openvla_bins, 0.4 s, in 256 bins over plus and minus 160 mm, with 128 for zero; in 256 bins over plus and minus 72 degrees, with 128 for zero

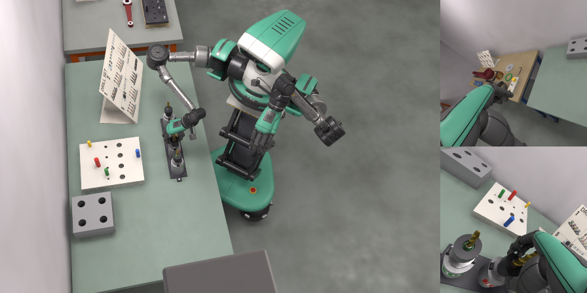R -220 -30 1994, -8 52 85, -100 -3 -8, 32, tips 10 23 124, 26 69 125, 5 70 125, -10 43 56, -22 42 51. L 146 -38 1558, -8 52 85, 47 -73 49, 96, tips 15 12 123, 21 -106 124, 4 -106 125, -13 -107 122, -28 -104 102. Base. Camera 1834, 8 -52 -85

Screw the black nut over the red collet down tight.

128 128 128 128 128 128 46 126 121 133 128 131 129 128 132 130 128 128 128 128 128 128 128 128 128 128 128 128 255 128 128 128 128 128 128 128 128 128 128 128 128 128 128 128 128 128 128
